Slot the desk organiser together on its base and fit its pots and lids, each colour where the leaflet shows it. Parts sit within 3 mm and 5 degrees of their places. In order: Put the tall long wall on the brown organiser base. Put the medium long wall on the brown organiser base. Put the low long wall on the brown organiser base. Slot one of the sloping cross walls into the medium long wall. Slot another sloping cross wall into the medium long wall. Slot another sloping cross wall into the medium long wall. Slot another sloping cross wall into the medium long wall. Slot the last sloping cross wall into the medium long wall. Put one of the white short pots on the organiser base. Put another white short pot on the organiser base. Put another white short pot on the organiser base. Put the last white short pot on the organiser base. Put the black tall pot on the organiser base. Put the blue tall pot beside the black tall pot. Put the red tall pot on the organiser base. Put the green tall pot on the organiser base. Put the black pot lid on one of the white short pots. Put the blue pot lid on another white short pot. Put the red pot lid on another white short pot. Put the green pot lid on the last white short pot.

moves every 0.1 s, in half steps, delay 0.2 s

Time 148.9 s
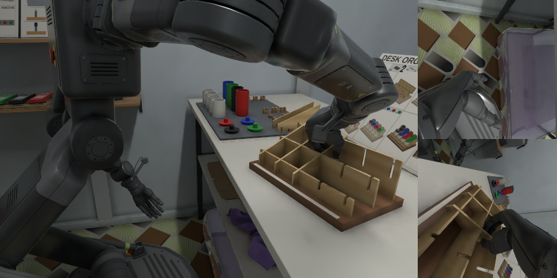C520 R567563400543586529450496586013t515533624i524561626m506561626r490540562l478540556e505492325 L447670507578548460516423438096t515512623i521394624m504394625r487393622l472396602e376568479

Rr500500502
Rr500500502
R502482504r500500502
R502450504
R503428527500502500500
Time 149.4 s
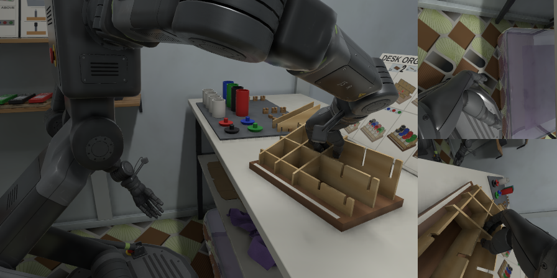C520 R567563400543586529450496586013t515533624i524561626m506561626r490540565l478539560e505492325 L447670507578548460516423438096t515512623i521394624m504394625r487393622l472396602e376568479

R508430567500506500500
R513450608500510500500t500496500i500503500m501503499
R520474633500512500500
R522492646501512502500i500503500e583514568
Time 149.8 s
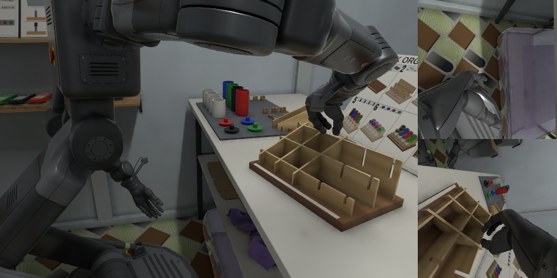C520 R568550408544585528452496588013t515533624i524561626m506561626r490540566l478539560e505492325 L447670507578548460516423438096t515512623i521394624m504394625r487393622l472396602e376568479

R521498649501512502500m500501500e583510579
R520498647500512500500e582502590
R517502646500512500500e578502601
R520500647502514499500e571500610
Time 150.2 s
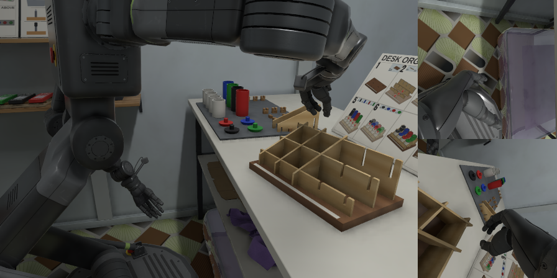C520 R573548437545586524460495591020t514529624i524564626m507564625r490540566l479539560e521495338 L447670507578548460516423438096t515512623i521394624m504394625r487393622l472396602e376568479

R520500647502514499500e564498618
R520500647501512502500e555496627
R520502647500512500500e544496633
R521502644500512500500e531498637
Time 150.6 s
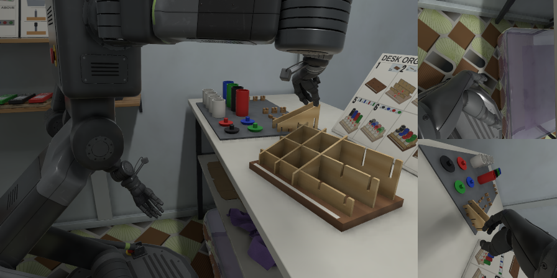C520 R576548467547586521468495595020t514529624i524564626m507564625r490540566l479539560e536495360 L447670507578548460516423438096t515512623i521394624m504394625r487393622l472396602e375568478

R519510645500512500500e518504643
R517524617502510499500
R511552568502508499500
R506556524
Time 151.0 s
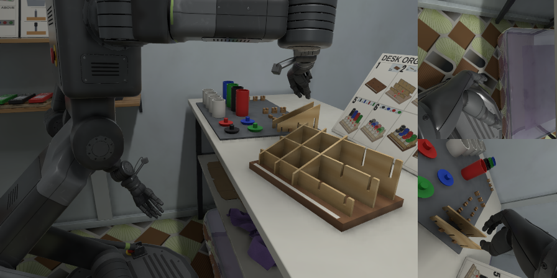C520 R580549496547587517476494597020t514529624i524564626m507564625r490540566l479539560e543495389 L447670507578548460516423438096t515512623i521394624m504394625r487393622l472396602e375568478

R503532503
R501508497
hold
hold
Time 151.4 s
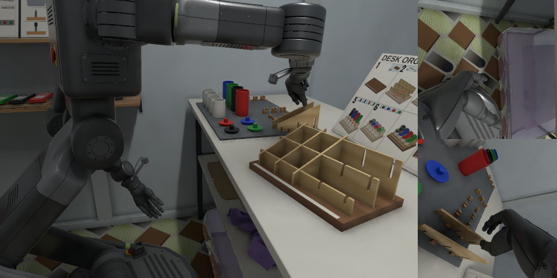C520 R581557502548586516478494597020t514529624i524564626m507564625r490540566l479539560e542500399 L447670507578548460516423438096t515512623i521394624m504394625r487393622l472396602e376568479

hold
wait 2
R499498498
hold
R499498498
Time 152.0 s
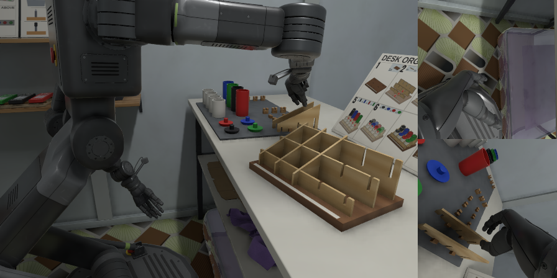C520 R581558502548586516478494597020t514529624i524564626m507564625r490540566l479539560e542500399 L447670507578548460516423438096t515512623i521394624m504394625r487393622l472396602e376568479

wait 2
R500512500
R500526500
R500532500
R503528501t501503500i500497500m500498500
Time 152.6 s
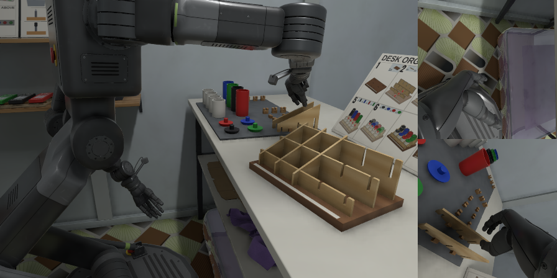C520 R581558501548586516478494597020t514529624i524564626m507564625r490540566l479539560e542500399 L447670507578548460516423438096t515512623i521394624m504394625r487393622l472396602e376568479

R500520500t501505500i500494500m500496500
R498512501t500505500m500496500
Rt500505500i500494500m500496500
R500500500t500504500i500494500m500496500
